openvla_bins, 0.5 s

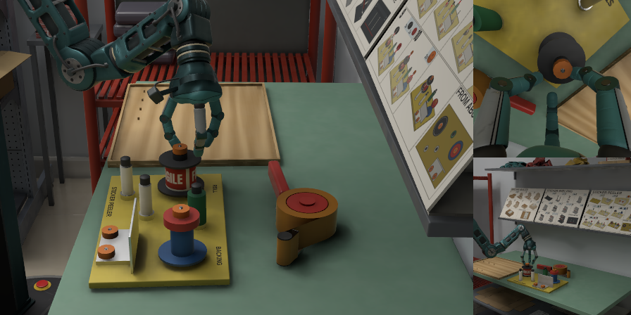R -76 -27 1360, -2 90 44, -23 -44 87, 42, tips 0 -25 152, 33 19 155, -21 12 152. Base. Camera 688, 1 -90 -44

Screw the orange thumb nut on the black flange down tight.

97 127 130 128 128 128 56 128 128 128 129 127 128 128 128 128 128 128 128
